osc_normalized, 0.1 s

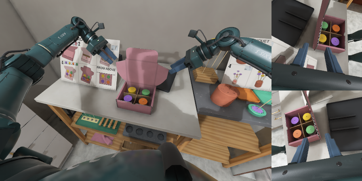R 570 -33 203, 6 70 -71, 100 -10 -1, 40. L 574 282 204, 0 -72 -70, -100 -1 1, 40. Base. Head 16 44. Camera 109 22 476, 69 19 -70, 27 -96 0

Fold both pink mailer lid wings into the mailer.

[0.005, 0.000, 0.002, 0.007, -0.004, 0.033, 0.28, 0.000, 0.000, 0.000, 0.000, 0.000, 0.000, 0.27, 0.000, 0.000, 0.000, 0.000, 0.000]
